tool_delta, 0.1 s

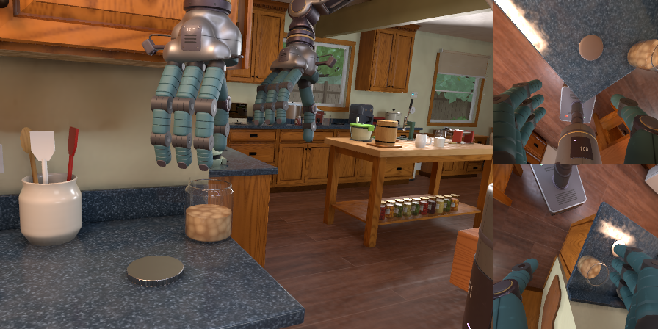R 131 93 1110, -8 95 -31, -64 -28 -72, 175, tips 0 -105 233, 37 99 235, 0 99 235, -37 99 235. L -75 106 712, 1 100 0, 24 0 97, 160, tips 0 99 233, 37 -89 235, 0 -89 235, -37 -89 235. Camera 426, 1 19 98, 100 -6 0

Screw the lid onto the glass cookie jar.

R491501518486502514495t500505500i500498500m500498500r500498500 L512505518500501494488t500491499i500504500m500504500r500504500
